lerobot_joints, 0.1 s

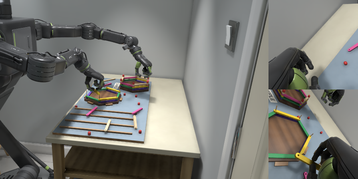R joints 79 20 -92 110 45 -70 65, 446 49 104, 0 0 -100, 86 51 0, 1, tips 17 34 106, 19 57 108, 6 45 62, -10 42 56, -22 42 51. L joints 89 36 -97 57 102 -47 -3, 674 238 138, -4 -11 -99, -93 37 0, 8, tips 17 -30 107, 18 -64 108, 6 -44 74, -10 -40 66, -21 -39 60. Torso joints 432. Base. Camera 760 -1135 557, -9 94 -34, 99 11 5
{"right_j1.pos": 79.5, "right_j2.pos": 20.4, "right_j3.pos": -91.8, "right_j4.pos": 109.8, "right_j5.pos": 45.4, "right_j6.pos": -70.4, "right_j7.pos": 65.3, "right_grip.pos": 1, "right_thumb_x.pos": 17.3, "right_thumb_y.pos": 34.4, "right_thumb_z.pos": 106.4, "right_index_x.pos": 18.6, "right_index_y.pos": 56.8, "right_index_z.pos": 108.3, "right_middle_x.pos": 6.3, "right_middle_y.pos": 44.9, "right_middle_z.pos": 62.2, "right_ring_x.pos": -9.9, "right_ring_y.pos": 42.4, "right_ring_z.pos": 56.1, "right_little_x.pos": -21.9, "right_little_y.pos": 42.2, "right_little_z.pos": 50.9, "left_j1.pos": 89.4, "left_j2.pos": 36.5, "left_j3.pos": -97.0, "left_j4.pos": 56.8, "left_j5.pos": 102.1, "left_j6.pos": -46.7, "left_j7.pos": -3.2, "left_grip.pos": 9, "left_thumb_x.pos": 17.4, "left_thumb_y.pos": -30.3, "left_thumb_z.pos": 106.6, "left_index_x.pos": 17.9, "left_index_y.pos": -63.6, "left_index_z.pos": 107.9, "left_middle_x.pos": 6.1, "left_middle_y.pos": -43.5, "left_middle_z.pos": 74.0, "left_ring_x.pos": -10.0, "left_ring_y.pos": -40.0, "left_ring_z.pos": 66.2, "left_little_x.pos": -21.0, "left_little_y.pos": -39.2, "left_little_z.pos": 59.7, "t1.pos": 431.6, "forward.pos": 0.0, "left.pos": 0.0, "turn_left.pos": 0.0}

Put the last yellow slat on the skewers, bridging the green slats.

{"right_j1.pos": 77.9, "right_j2.pos": 9.8, "right_j3.pos": -91.3, "right_j4.pos": 107.6, "right_j5.pos": 41.1, "right_j6.pos": -82.3, "right_j7.pos": 78.9, "right_grip.pos": 1, "right_thumb_x.pos": 18.3, "right_thumb_y.pos": 40.4, "right_thumb_z.pos": 103.4, "right_index_x.pos": 19.5, "right_index_y.pos": 52.0, "right_index_z.pos": 105.8, "right_middle_x.pos": 6.3, "right_middle_y.pos": 44.9, "right_middle_z.pos": 62.2, "right_ring_x.pos": -9.9, "right_ring_y.pos": 43.3, "right_ring_z.pos": 56.1, "right_little_x.pos": -21.5, "right_little_y.pos": 42.3, "right_little_z.pos": 50.8, "left_j1.pos": 89.4, "left_j2.pos": 36.5, "left_j3.pos": -97.0, "left_j4.pos": 56.9, "left_j5.pos": 102.1, "left_j6.pos": -46.6, "left_j7.pos": -3.2, "left_grip.pos": 9, "left_thumb_x.pos": 17.5, "left_thumb_y.pos": -30.2, "left_thumb_z.pos": 106.6, "left_index_x.pos": 17.9, "left_index_y.pos": -63.5, "left_index_z.pos": 107.8, "left_middle_x.pos": 6.6, "left_middle_y.pos": -43.3, "left_middle_z.pos": 73.9, "left_ring_x.pos": -10.0, "left_ring_y.pos": -40.0, "left_ring_z.pos": 66.1, "left_little_x.pos": -21.5, "left_little_y.pos": -39.2, "left_little_z.pos": 59.1, "t1.pos": 431.6, "forward.pos": 0.0, "left.pos": 0.0, "turn_left.pos": 0.0}
